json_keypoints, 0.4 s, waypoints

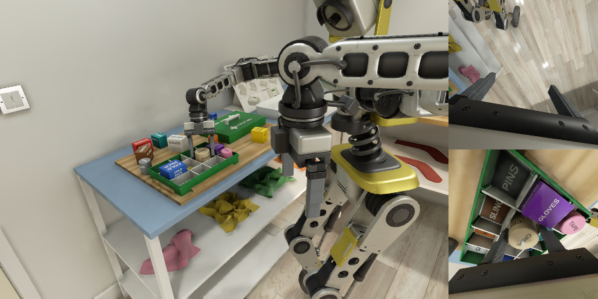R 479 -193 69, 2 24 -97, -100 9 0, 66. L 305 343 246, 0 0 -100, 0 100 0, 110. Base. Camera 447 716 519, -5 -90 -44, -99 10 -9
{"right": {"points": [476.1, -222.5, 185.5, 521.5, -196.9, 69.2, 435.9, -189.5, 69.1]}, "left": {"points": [304.7, 343.1, 366.5, 304.7, 408.1, 246.5, 304.8, 278.1, 246.4]}, "base": [0.0, 0.0, 0.000]}

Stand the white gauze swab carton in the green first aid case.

{"right": {"points": [476.1, -222.4, 205.5, 521.7, -196.5, 89.3, 436.0, -189.8, 89.0]}, "left": {"points": [304.9, 343.5, 366.7, 304.8, 408.5, 246.7, 304.9, 278.5, 246.7]}}
